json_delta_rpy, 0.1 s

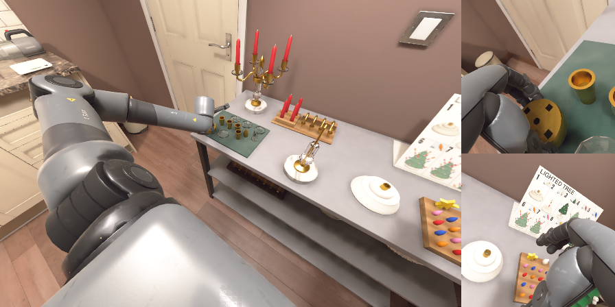R 491 -257 328, 1 1 -100, 97 -26 0, 96, tips 17 -13 122, 29 106 123, 6 107 125, -18 107 121. L 525 502 30, 15 -5 -99, -39 -92 -1, 60, tips 16 -10 124, 27 -85 124, 6 -87 124, -13 -40 61. Base. Head 38 50. Camera 111 47 541, 51 39 -77, 61 -79 0

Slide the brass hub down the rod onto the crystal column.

{"left": {"position": {"x": 0.2, "y": 0.0, "z": 0.6}, "grip": 0.47, "ring": {"ring_x": 0.0, "ring_y": -0.5, "ring_z": -1.4}}}
